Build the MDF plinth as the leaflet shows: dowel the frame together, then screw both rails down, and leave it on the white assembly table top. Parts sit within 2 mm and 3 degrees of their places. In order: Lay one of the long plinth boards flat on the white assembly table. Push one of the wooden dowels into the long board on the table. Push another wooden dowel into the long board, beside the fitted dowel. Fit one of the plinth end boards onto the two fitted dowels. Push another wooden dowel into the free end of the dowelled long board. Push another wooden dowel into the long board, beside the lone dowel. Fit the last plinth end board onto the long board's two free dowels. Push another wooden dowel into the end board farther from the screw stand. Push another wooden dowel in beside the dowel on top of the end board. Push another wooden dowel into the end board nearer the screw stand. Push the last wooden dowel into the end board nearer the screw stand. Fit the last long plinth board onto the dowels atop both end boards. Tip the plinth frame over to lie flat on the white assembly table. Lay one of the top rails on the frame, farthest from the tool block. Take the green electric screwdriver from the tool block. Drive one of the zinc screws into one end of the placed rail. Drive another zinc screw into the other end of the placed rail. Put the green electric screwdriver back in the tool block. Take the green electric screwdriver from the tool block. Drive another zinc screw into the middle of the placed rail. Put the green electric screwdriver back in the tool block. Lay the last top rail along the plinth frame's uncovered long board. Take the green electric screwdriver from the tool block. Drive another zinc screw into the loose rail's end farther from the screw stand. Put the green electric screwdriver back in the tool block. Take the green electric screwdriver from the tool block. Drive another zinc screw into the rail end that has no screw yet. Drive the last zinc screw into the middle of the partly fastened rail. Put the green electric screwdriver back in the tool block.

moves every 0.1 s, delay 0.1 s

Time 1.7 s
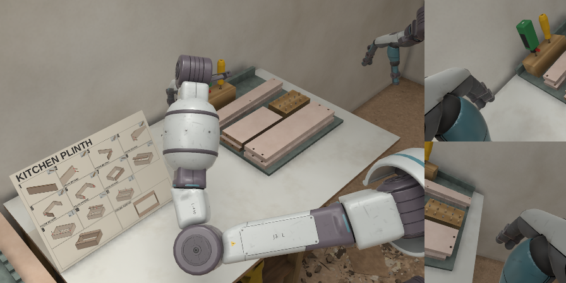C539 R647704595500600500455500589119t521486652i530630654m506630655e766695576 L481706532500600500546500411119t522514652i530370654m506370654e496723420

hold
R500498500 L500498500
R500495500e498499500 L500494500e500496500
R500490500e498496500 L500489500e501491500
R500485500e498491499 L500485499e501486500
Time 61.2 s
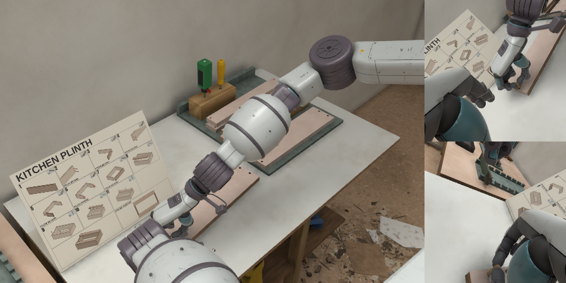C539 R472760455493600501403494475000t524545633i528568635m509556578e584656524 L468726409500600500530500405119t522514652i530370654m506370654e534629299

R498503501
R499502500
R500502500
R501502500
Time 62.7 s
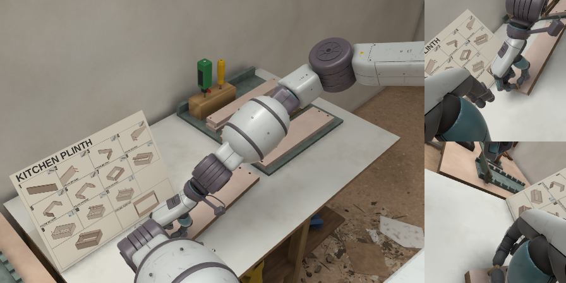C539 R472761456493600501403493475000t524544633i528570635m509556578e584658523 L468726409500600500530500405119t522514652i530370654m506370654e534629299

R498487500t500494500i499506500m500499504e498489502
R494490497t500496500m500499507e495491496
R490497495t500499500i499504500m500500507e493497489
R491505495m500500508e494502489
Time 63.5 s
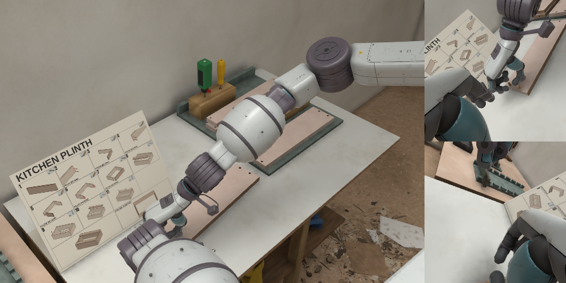C539 R468759454493600501403494475005t524540632i527576635m509554591e581655520 L468725409500600500530500405119t522514652i530370654m506370654e534629298

R500515500
R499517501t501499503
R499517501t501498504
R499517501
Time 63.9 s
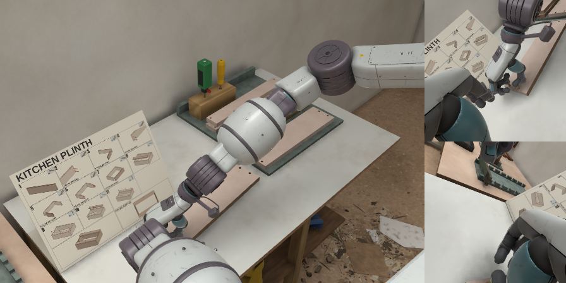C539 R468761454493600501403494475004t523542630i527576635m509555593e581657518 L469725409500600500530500405119t522514652i530370654m506370654e534629299

Rt502497506
hold
Rt503496507
R498515501t503491509i499503500
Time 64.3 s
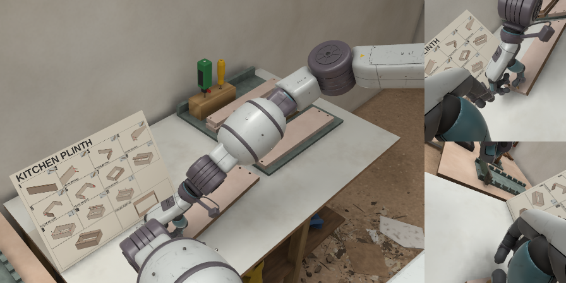C539 R468761454494600501403494475003t523543629i527576635m509555593e581657518 L469726409500600500530500405119t522514652i530370654m506370654e534629299

R498505501t503486509i499506500
R500494501500501501500t503480509i498509500e502495507
R504480507500502501500t503475507i498511500e505486517
R509469517500504501500t502475505i498511501e510481526
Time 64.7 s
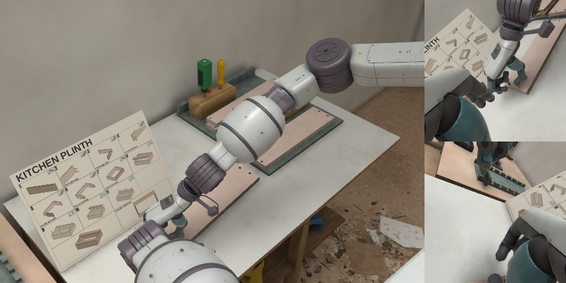C539 R468759454494600501403495476018t525531636i525584635m509555593e581656519 L468726409500600500530500405119t522514652i530370654m506370654e534629298

R516471531499506501500t498488504i498511507e517483534
R523482541499508500500t496495508i497511512e524489538
R525493546499509499500t495498511i497511516e527496539
R523495547499509499500t497496511i498509512e528496537
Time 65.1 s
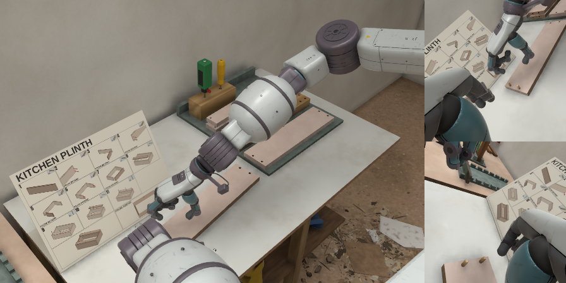C539 R476748469493600502401493486043t524513644i522599645m509555593e589649533 L468725409500600500530500405119t522514652i530370654m506370654e534629298

R523497547499509499500t500495507i500510507e528496534
R523495546500509499500t501491503i501510502e529495532
R525495546500510499500t502491501i501511500e529496529
R524495546499512499500t501488500i500510500e529496528
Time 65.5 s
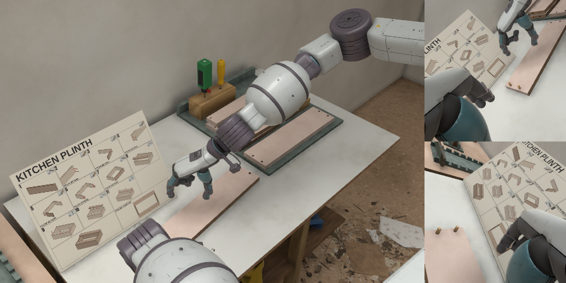C539 R487746489494600502400494499057t522506653i522612655m509555593e602648549 L468725409500600500530500405119t522514652i530370654m506370654e534629298

R523493546499514499500t499487500i500509500e528496526
R523494546499515498500t498490500i500508500e528496523
R522491546499515498500e528494521
R522490546500515498500e527493519
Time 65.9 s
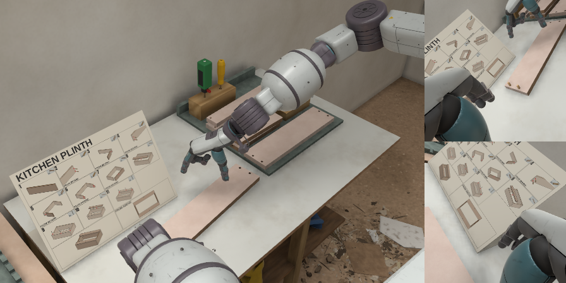C539 R497742509495600501402495521078t522491653i522624654m509555593e615646560 L468725409500600500530500405119t522514652i530370654m506370654e534629298

R524494545500514498500e527495519
R524494546500512498500e528494519
R524494547500511499500e529492517
R524495546500510499500e530492516
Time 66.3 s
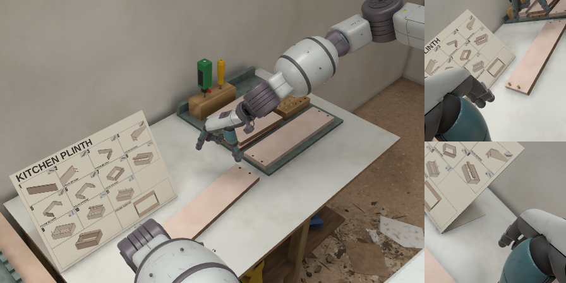C539 R508738529497600501408497540079t521491653i522625654m509555593e628644569 L468725409500600500530500405119t522514652i530370654m506370654e534629298

R524496546500509499500e530493515
R525498545499508499500e530495514
R524496546500508499500e530494513
R524497546500508499500e529494511
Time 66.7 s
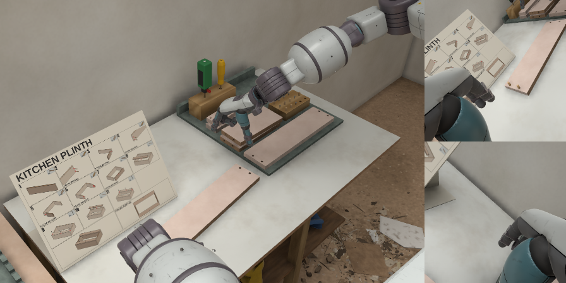C539 R519736549498600500415498552079t521491653i522625654m509555593e642641575 L468725409500600500530500405119t522514652i530370654m506370654e534629298

R525499546500508499500e528495510
R525499546500508499500e528495509
R525501546500509499500e527496507
R524503545500509499500e524498506
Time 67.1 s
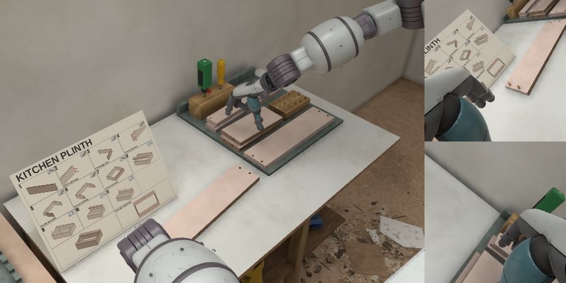C539 R530736569499600500422499562079t521491653i522625654m509555593e655638580 L468725409500600500530500405119t522514652i530370654m506370654e534629298

R523507542499510499500e519500504
R520513536499511499500e513504502
R510514522500507500500e505506500
R504517508e499508499
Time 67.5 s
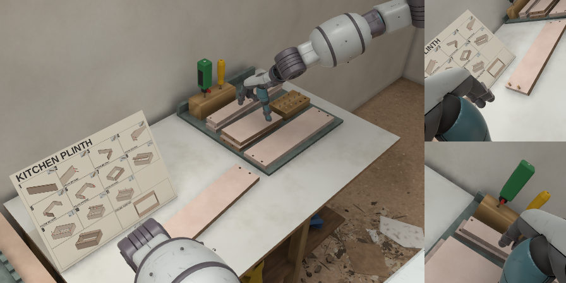C539 R540739586500600499432500573079t521491653i522625654m509555593e664638581 L468725409500600500530500405119t522514652i530370654m506370654e534629299

R501512500
R500503500501501500500
hold
hold
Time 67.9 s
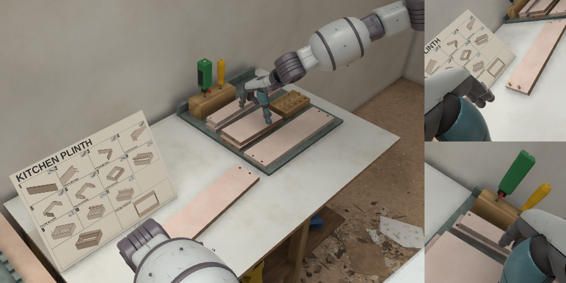C539 R540743586500600500433500574079t521491653i522625654m509555593e664640581 L468725409500600500530500405119t522514652i530370654m506370654e534629298

hold
hold
Rm500500501
Rt500499500i503501500m499501514
Rt500497499i508503500m498517541
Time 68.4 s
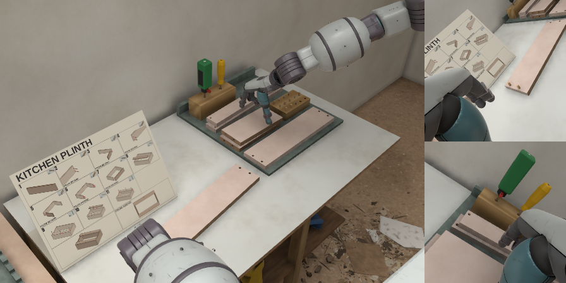C539 R540743586500600500433500574079t521491653i522625654m509554594e663640581 L468726409500600500530500405119t522514652i530370654m506370654e534629299

Rt500496499i508504500m499545556
Rt500496499i508503500m501569546
Ri505501500m502554521
Rm502535504
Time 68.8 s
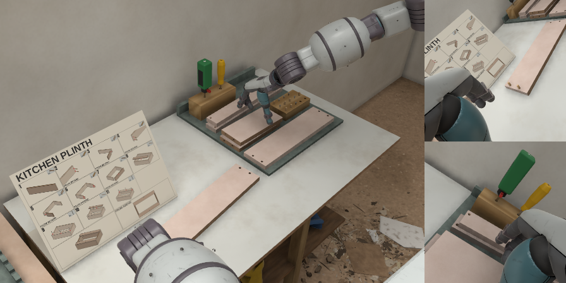C539 R540743586500600500433500574111t521487652i531629654m508607654e663640581 L468725409500600500530500405119t522514652i530370654m506370654e534629299

Rm501515499
hold
R498505500499499499500t500503501i500497501m500498500
R496513501t500506502i500499500m500499500
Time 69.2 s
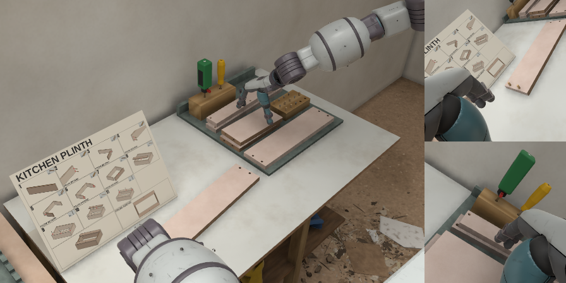C539 R540743586500600500433500574119t521486652i533629654m509630654e663640581 L468725409500600500530500405119t522514652i530370654m506370654e534629299

R495519502499499499500t500510503i500498501m500497501
R496519502500500500500t500502501i500498500m500498500
R498517501t500502501i500498501m500498500
R500515500t500504501i500496501m500497500e495505498
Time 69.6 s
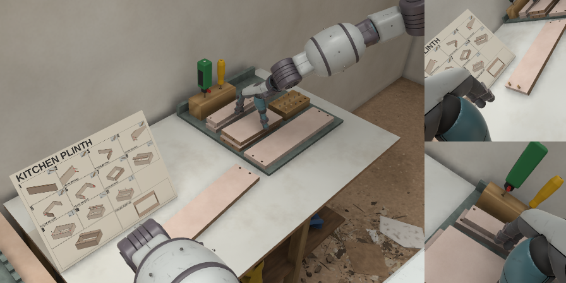C539 R539751587501600499432502573113t521493654i533626655m509626655e660644580 L468726409500600500530500405119t522514652i530370654m506370654e534629299

R500513500t500498500i500499500m500499500
R500512500t500501500i500499500m500499500
R500509500t500496499
R500504500i500501500
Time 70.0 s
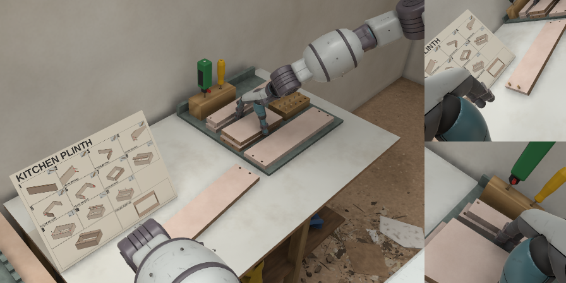C539 R539756587501600499432502573111t521493654i533624655m509625655e658646579 L468726409500600500530500405119t522514652i530370654m506370654e534629299

Rm500501500
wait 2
Rt500502500i500498500m500497500
Rt500504500i500496500m500496500
Rt500504500m500496500
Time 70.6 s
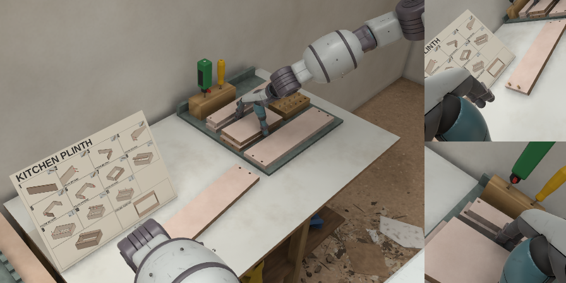C539 R539757587501600499432501573113t521492653i533625655m509625655e658647579 L468726409500600500530500405119t522514652i530370654m506370654e534629299

Rt500504500i501497500m500496500
Rt500504500i501497500m500496500
Rt500504500i500497500m500496500
Rt500501500i500497500m500496500
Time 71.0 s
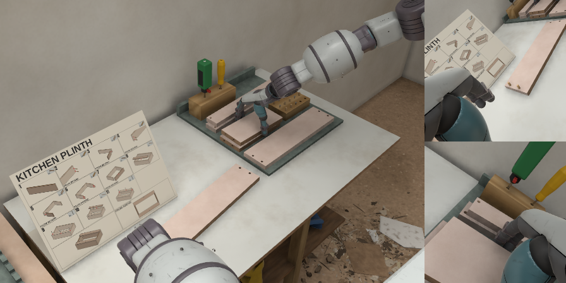C539 R539757587501600499432501573103t522497654i534620655m509620655e658647579 L468726409500600500530500405119t522514652i530370654m506370654e534629299

Rt500498500i500497500m500496500
Rm500495500
Ri500497500m500501500
hold
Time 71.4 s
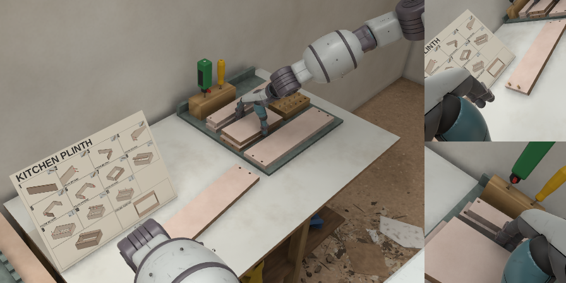C539 R539757587501600499432501574100t522496653i534616655m509615655e658647579 L468726409500600500530500405119t522514652i530370654m506370654e534629299

Ri500497500
Rt500508501i500499500m500496500
Rt501525502i499491501m500487499
Rt502542500i499482501m500479498
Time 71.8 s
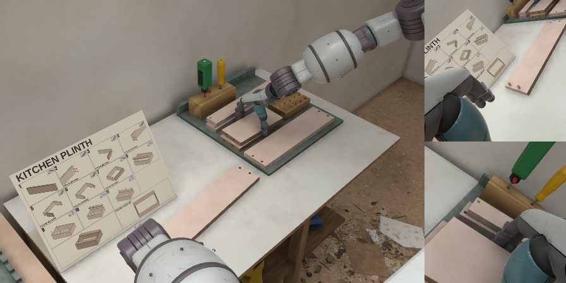C539 R539757587501600499432501573098t521497654i534615655m509615655e658647579 L468726409500600500530500405119t522514652i530370654m506370654e534629299

Rt502545498i498478500m500478497
Rt502544497i499477500m500477497
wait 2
R500491500 L502490508500502500500t500497501i500503501m500503500
R500481500 L505479516500505500500t500494501i500507501m500507500
